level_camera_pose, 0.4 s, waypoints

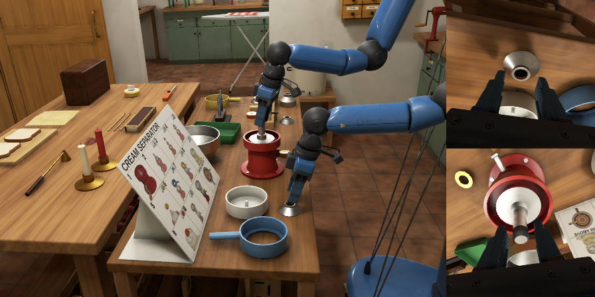R 98 480 1238, -24 97 9, -40 -1 -92, 40. L 163 607 982, -25 97 3, -14 0 -99, 48. Base. Camera 664, -2 42 91, 100 6 0
R525620560476597509460499408040 L541652496475597503486500401048 B500500500

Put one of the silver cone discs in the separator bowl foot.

R527610559476597509460499408048 L539659496474596504486500401048
